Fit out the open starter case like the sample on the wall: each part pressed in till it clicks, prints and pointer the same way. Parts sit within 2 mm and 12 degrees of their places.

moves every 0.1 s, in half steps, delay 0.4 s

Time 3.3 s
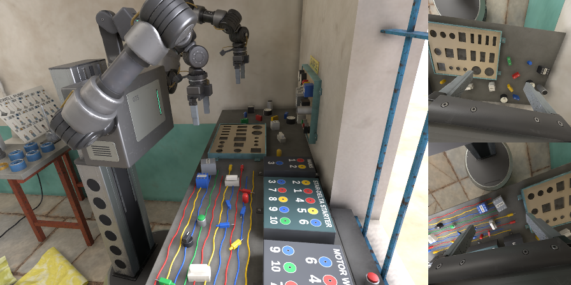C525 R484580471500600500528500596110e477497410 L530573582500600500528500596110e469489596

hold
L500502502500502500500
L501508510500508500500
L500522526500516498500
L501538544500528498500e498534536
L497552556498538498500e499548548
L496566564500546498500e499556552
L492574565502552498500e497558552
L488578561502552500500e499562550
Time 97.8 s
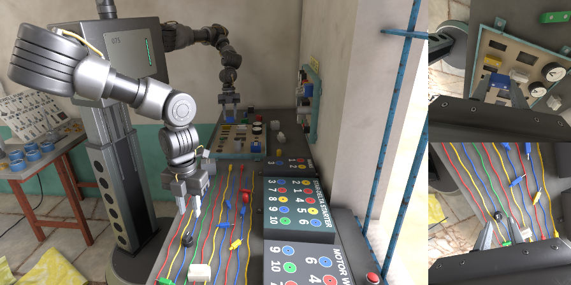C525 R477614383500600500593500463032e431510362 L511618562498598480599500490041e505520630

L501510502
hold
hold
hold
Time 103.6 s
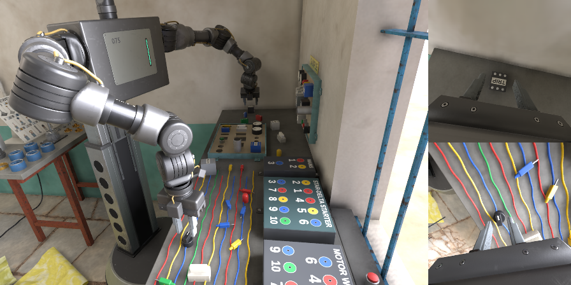C525 R473627380500600500593500464032e428521361 L550624641510583555598500482060e508523627

L500522500500500500468
L500512500
hold
hold
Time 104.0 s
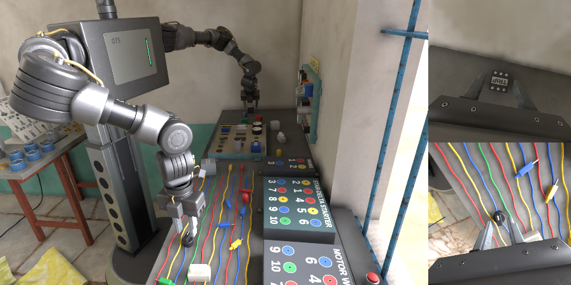C525 R473627380500600500593500464032e428521361 L550630641510583555598500483060e511525625

hold
hold
L498496501
L498486499
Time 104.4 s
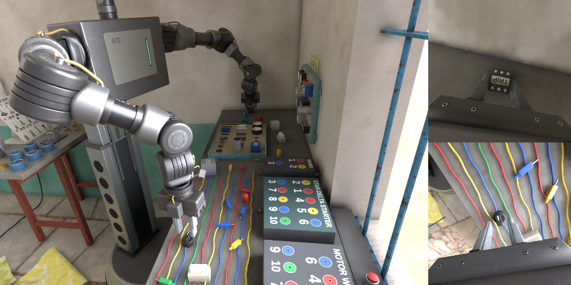C525 R473627380500600500593500464032e428521361 L550632641510583555598500482040e511526624

L498470494500498500500
L499440475500492500500
L500416452500482500500
L499424425500472500500e535482469
L496450403501466502500e563482437
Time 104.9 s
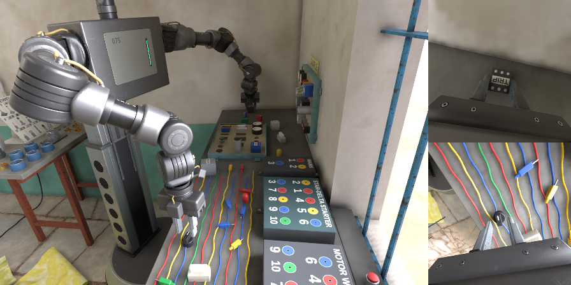C525 R473627380500600500593500464032e428521361 L550631641510583555598500482039e511526625

L493474387502460501500e583472408
L490486376502454501500e588468388
L485492373502452501500e581472380
L479496368500450500500e568480384
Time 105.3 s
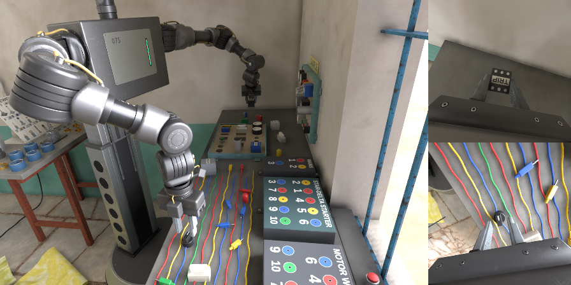C525 R473627380500600500593500464032e428521361 L550618633504583555600500493039e512522624

L476500370500450500500e551490393
L473500368500450500500e542494398
Re500502500 L471500367501452502500e534492398
L469498367501452502500e530492403
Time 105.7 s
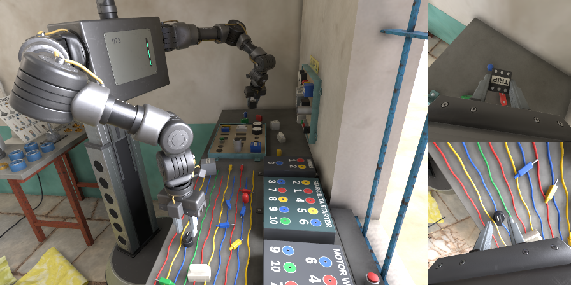C525 R473627380500600500593500464032e428521361 L548615609488583555598500522039e528517604

L465500369498452501500e521498423
L461500370498450501500e515500433
L459500368498450501500e511502438
L457500369500452500500e507512448
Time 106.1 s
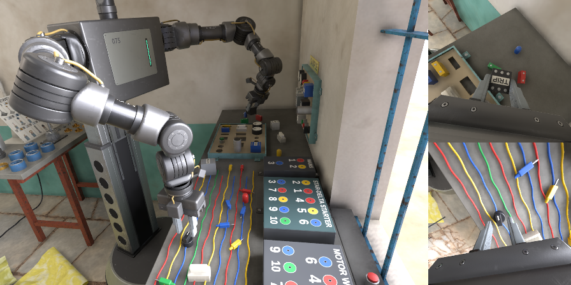C525 R473627380500600500593500464032e428521361 L543615583471583548585499553039e537515584

R500500500 L454502368500452500500e506520457
L450508369499450502500e502528466
L450522373498452501500e501538468
L448546382498456501500e499556467
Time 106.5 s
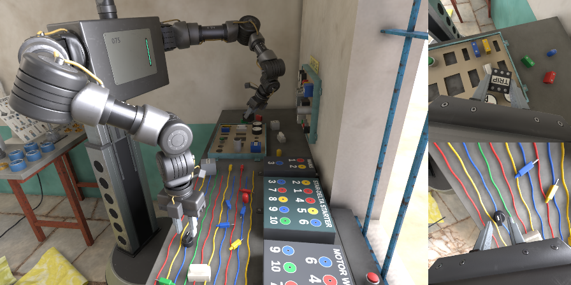C525 R473627380500600500593500464032e428521361 L536614558457583535563500578039e540515569

L458552408500464500500e497556470
L473542439498476501500e497550482
L486526469498488501500
L494514487
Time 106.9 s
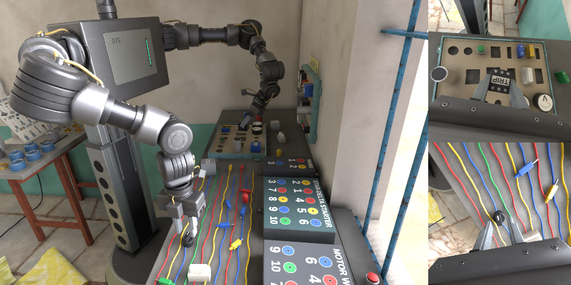C525 R473627380500600500593500464032e428521361 L526616532448583520535500594039e540520561

hold
hold
L498500501
R498506501 L498504501
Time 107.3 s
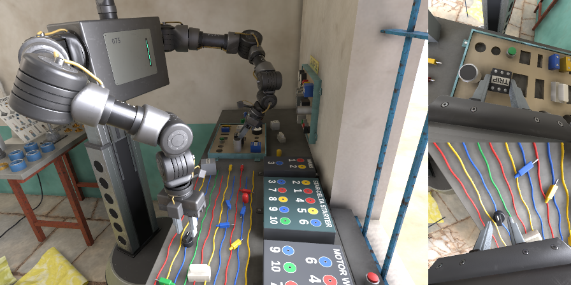C525 R473628380500600500593500464032e428521361 L520625519445583510518500598039e539529557

R496512501 L498508501500498500500
R496520499 L498514501
R498524499 L498518501
R500522500 L500522500
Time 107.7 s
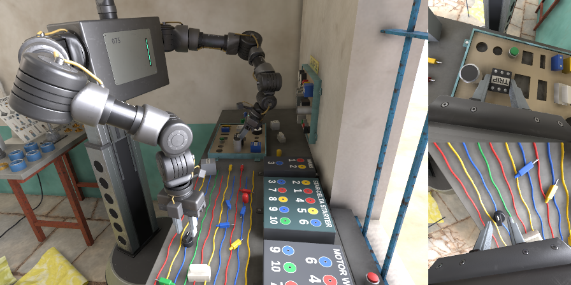C525 R473628380500600500593500464032e428521361 L520625518445583510517500598039e539530557

R500518500500500500468 L500528500
L500524500
hold
R504502501 L502512499
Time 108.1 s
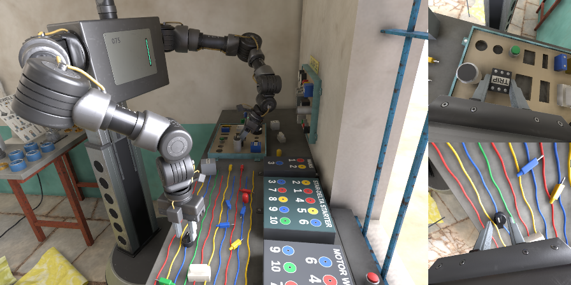C525 R472632380500600500593500464032e428523361 L520628518445583509517500599039e539531557

L500502500
L500498500
hold
hold
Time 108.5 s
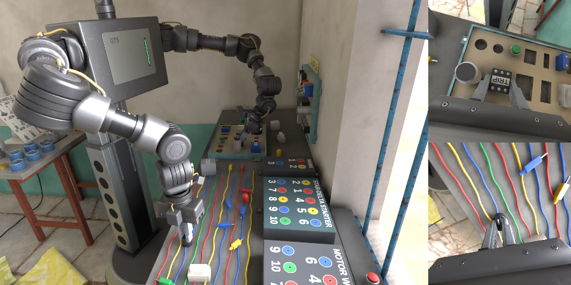C525 R472633380500600500593500464011e429525362 L520629518445583509517500599039e539533556

L502498499500500500510
hold
hold
hold
R500500500 L500498500
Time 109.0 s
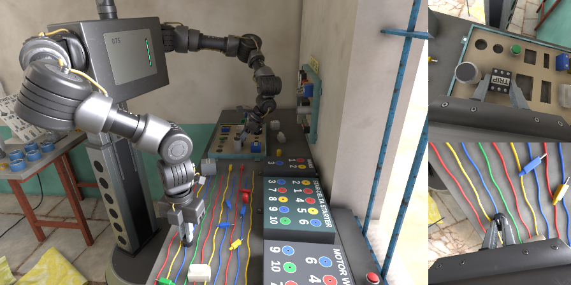C525 R472633380500600500593500464011e429525362 L520629518445583509516500599039e539532557

R500488500 L500484500
R501470504 L499462498
R503436524 L503428489
R505408551 L510400476500502500500e509432495
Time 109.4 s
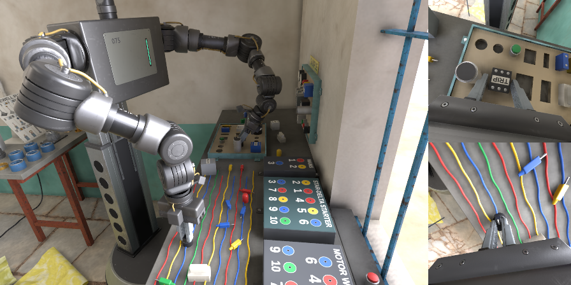C525 R472633380500600500593500464011e429525362 L520629518445583509517500599049e539532556

R511392584 L531382451500504500500e508404456
R514390611 L555380433e499392421
R516390625 L585384448501504502500e492394409
R516390629 L601394476501506502500e484406411
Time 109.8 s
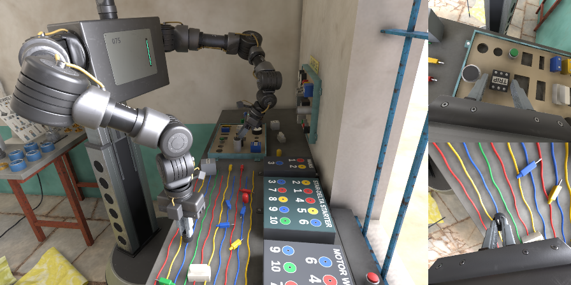C525 R473627381500600500593500464011e428521361 L520622517445583509516500599049e540528558

R515400627 L586432501500504500500e483436430
R513416619e562428567 L556472513e488470453
R509456585e546442555 L525498513
R504494549e530474537 L510502505
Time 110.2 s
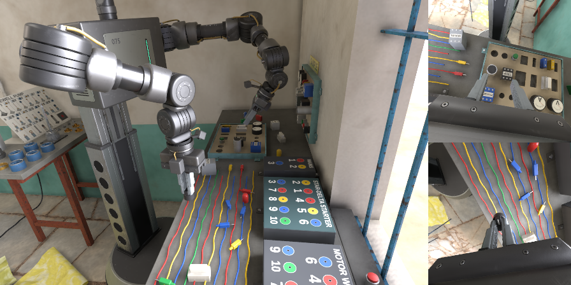C525 R476602404501600500593499464011e439504368 L533595507445583511519500598049e539503542

R501510518
L499500496
R499502498
hold
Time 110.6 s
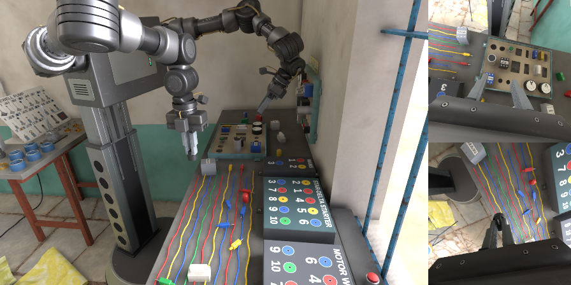C525 R478589423500600499593500464011e447494378 L543589508445583511520500598049e537500536

hold
hold
L500500500500502500500
L500502500
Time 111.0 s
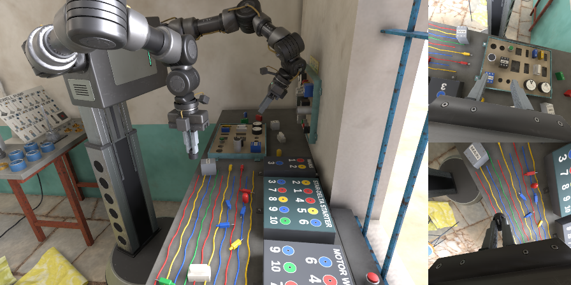C525 R478590426500600500593500464011e449494380 L543589508445583512521500598049e537500536

hold
hold
L498500501
hold
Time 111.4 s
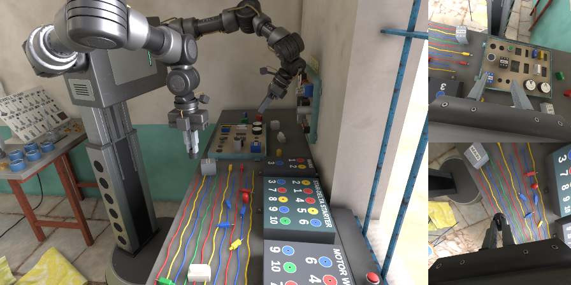C525 R478590426500600500593500464011e449494380 L543589508445583512521500598049e537500536

hold
B500500503
B500500512
B500500525
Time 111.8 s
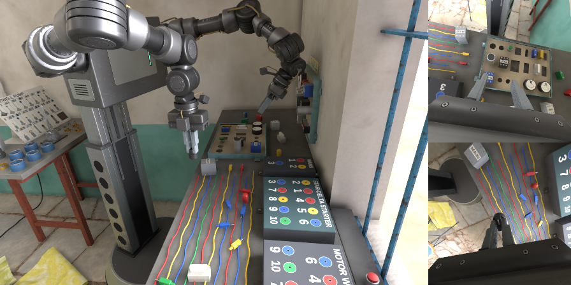C525 R478590426500600500593500464011e449494380 L543589508445583512522500598049e537500536

L502500506 B500500539
R503498505 B500500551
L501500506500498500500 B500500560
B500500567
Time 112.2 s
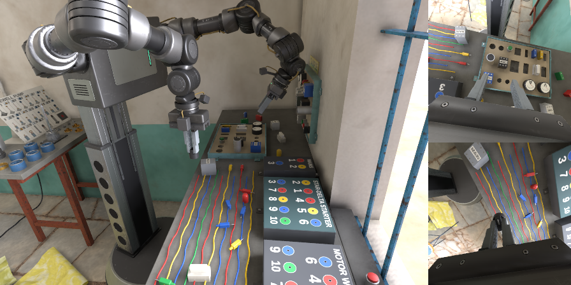C525 R480590427500600500594500466011e454494382 L543589511445583511519500598049e536500541

L498500502 B500500572
R498500502 B500500574
B500500574
B500500572
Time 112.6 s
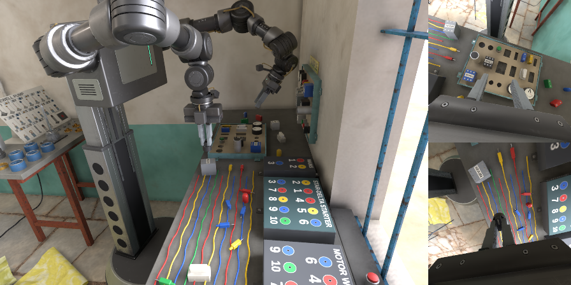C525 R492590442500600500598500482011e475494394 L541589535444583502503500600049e529500565

B500500566
B500500558
R499500496 L499498496 B500500550
B500500539
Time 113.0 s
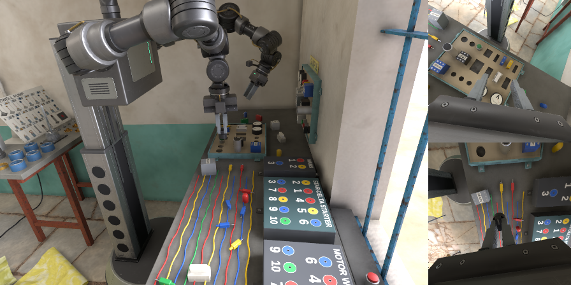C525 R503590462500600500600500502011e494494409 L533589563445583491483500598049e517500586

B500500526
L501500496 B500500512
R499500496
L502498494
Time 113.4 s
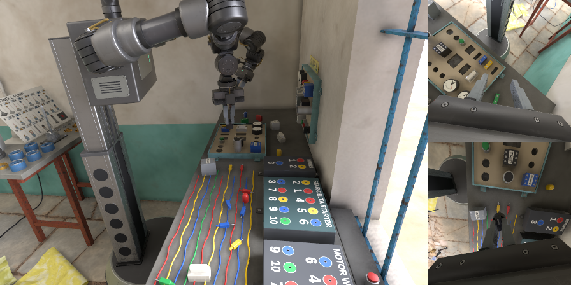C525 R510590482500600500598500520011e510494428 L521589586447583480465500594049e501500607

hold
hold
hold
hold
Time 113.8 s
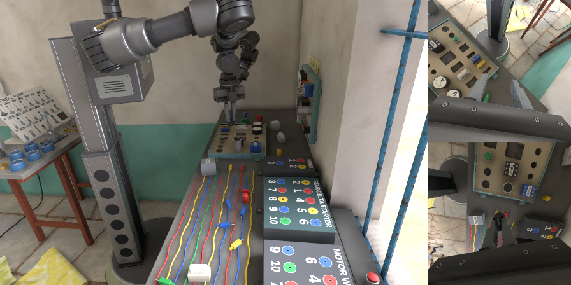C525 R511590487500600499597500525011e514494433 L517590592448583478460500592049e496500611

L500500500
hold
hold
hold
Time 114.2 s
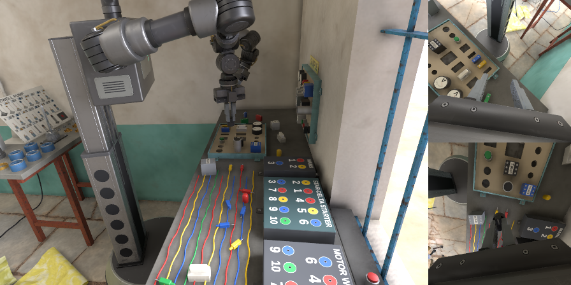C525 R511590487500600500597500525011e514494433 L517589592448583478461500592049e496500611

hold
R500506500e500506500 L500506500e500506500
R500520500e500522500 L500520500e500522500
R500538500e500538500 L500538500e500538500
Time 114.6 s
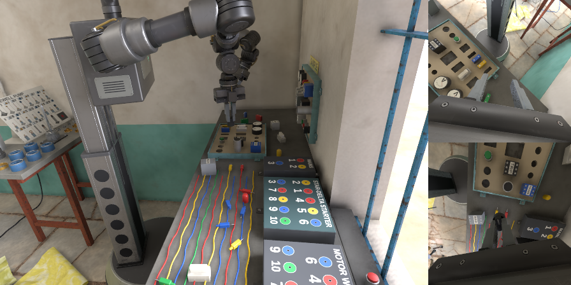C525 R511590487500600500597500525011e514494433 L517589591448583478461500592049e496500611

R500550500e500548500 L500550500e500548500
R500554500e500552500 L500554500e500552500
R500548500e500548500 L500548500e500548500
R500536500e498538499 L500536500e500538500
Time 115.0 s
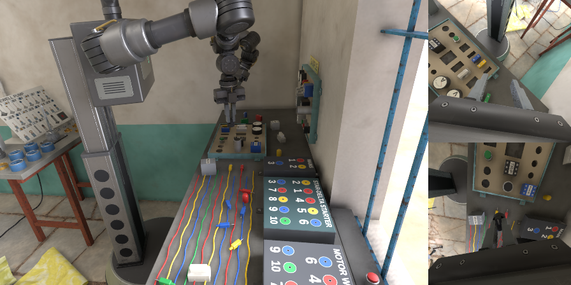C525 R511593487500600500597500525011e514498433 L517592592448583478461500592049e496504611

R500518500 Le499522502
R498504499 L498504499
hold
L498502499
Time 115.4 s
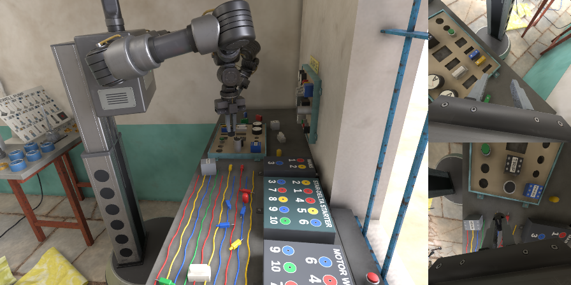C525 R511603487500600500597500525011e514506433 L517601592448583478461500592049e496512611

hold
hold
R499500502500508500500 L507500492501502496513
R496500507500518500500 L517500480501502490500
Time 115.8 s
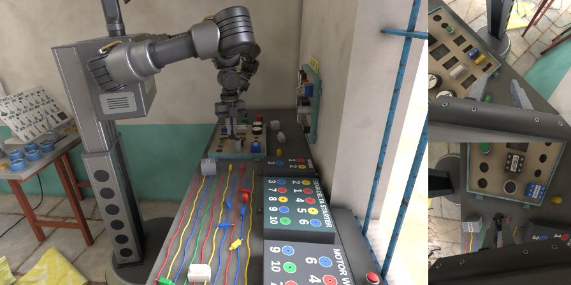C525 R511605487500600500597500525011e514508433 L517604592448583478461500592049e496514611

R489500515500542500500 L541502455503506478500
R484500522500564500500 L563504432504510468500
R480500527500582500500 L578504412505514460500
R477500530500590500500 L587504403507514454500
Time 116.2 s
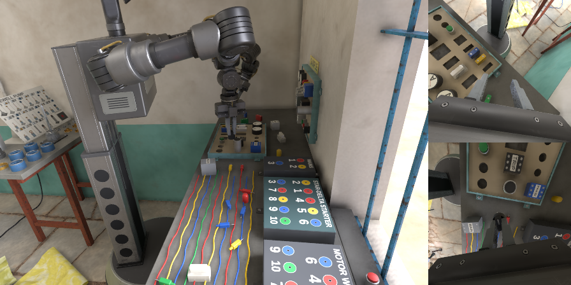C525 R511605487500600500598500521011e514508433 L518604591450584479461500592049e496514611

R477500532500592500500 L590504401508512452500
R477500532500592500500e502508537 L590504401510512453500
R477508532500594500500e499492542 L590506401510512453500e519514437
R477520532500594500500e499496546 L592512400512512451500e520526429
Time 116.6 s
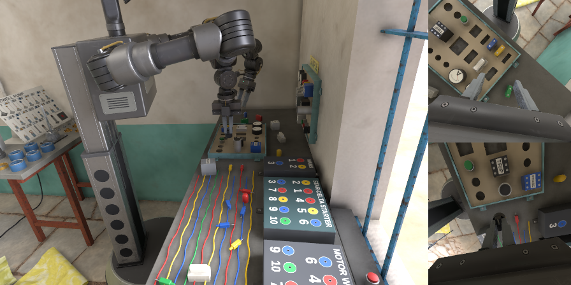C525 R508605492500600500597500475011e515510437 L531604577468594485469505595062e498513608

R478546533500596500500e504528546 L592536400514512452500e520540416
R478568533500594500500 L592558402514512452500e518558401
R480582529501588498500 L586578407513510454500
R481580525501580498500 L579580415514508458500
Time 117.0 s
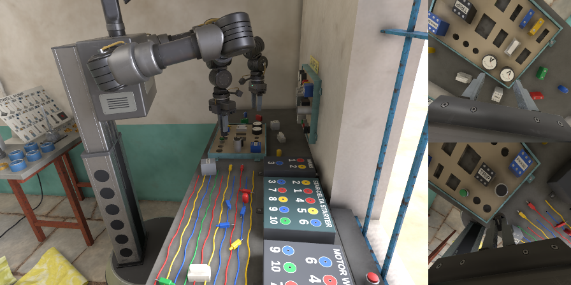C525 R502607499500600500556500417011e515511446 L551606554503600494480507598062e502515593

R485560518501558498500 L555564443510504470500e497592434
R492534512500534500500 L530540466506502481500
R496516507 L511522491
R497508503500504500500 L504510499501502496500
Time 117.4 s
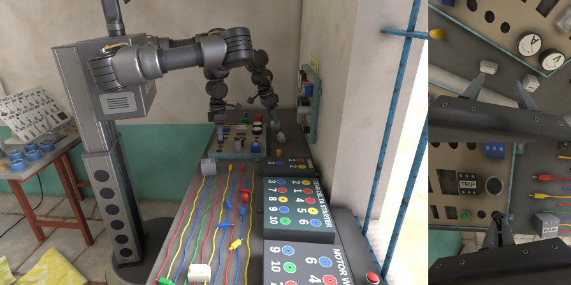C525 R499619504500600500505500400011e516520453 L567617537530596501488503599062e504524578

L499506502
R501500498
hold
hold
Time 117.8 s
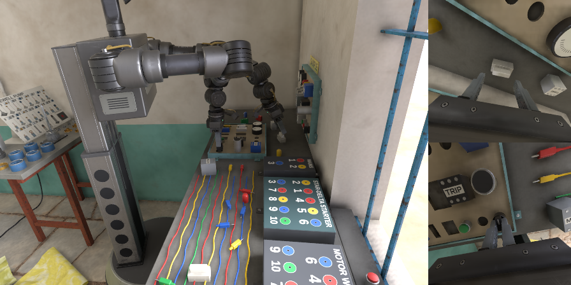C525 R497626507500600500483500401011e516529456 L573624531540592504490500599062e504537567

hold
R498502499 L500506500
R498506499500502500500 L500512500
R497512501 L498522499
R499516502 L500526500
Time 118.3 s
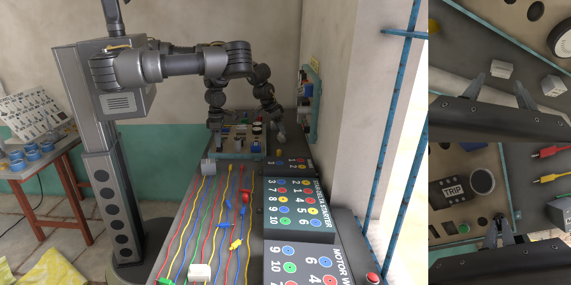C525 R497627507500600500483500401011e516530456 L572625531540591504490500600062e504538567

R500524500 L499524502
R500532500 L500518500500500500468
R501536498 L502512501
hold
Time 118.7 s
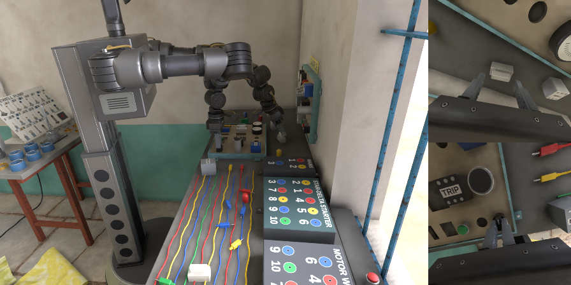C525 R497628507500600500482500402011e516531457 L572628531540591504490500600062e504539567

R503510499
R503498499
R503496499
hold
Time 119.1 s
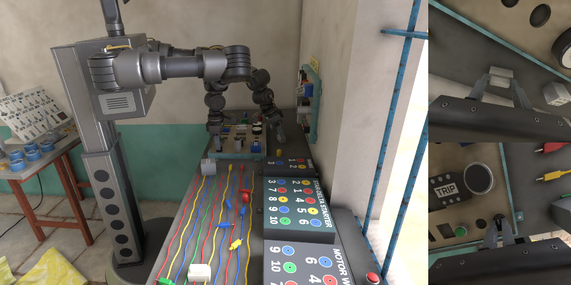C525 R497630507500600500482500402011e516533457 L572631531540591504490500600042e503542566

hold
R500500500
hold
hold
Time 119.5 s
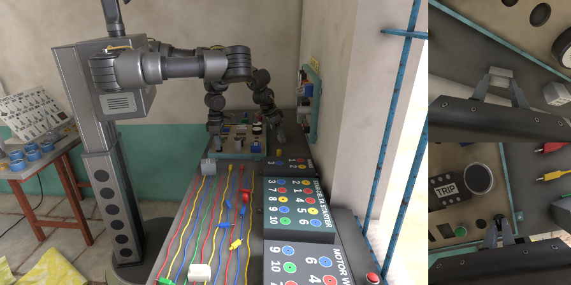C525 R497630507500600500482500402011e516533457 L572631531540591504490500600041e503542566

hold
R500500500500500500510
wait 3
R501494498 L500498500
R501476496 L500484500
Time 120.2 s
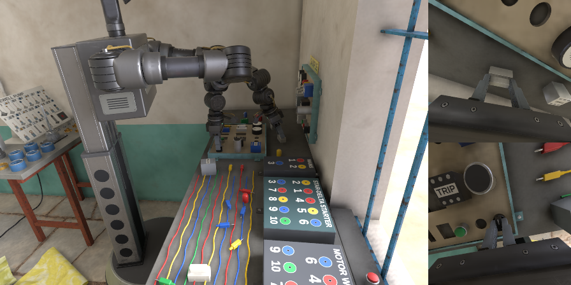C525 R497630507500600500482500402019e516533457 L572631531540591504490500600041e503542566

R497458482500498500500 L494460506500510500500
R487446456500492500500 L478426520500530500500
R475450424500486500540 L459412539500552500500
R467470396500482500540 L441430556500576500500e487426658
R464490380500480500540 L426462570499594502500e473444664
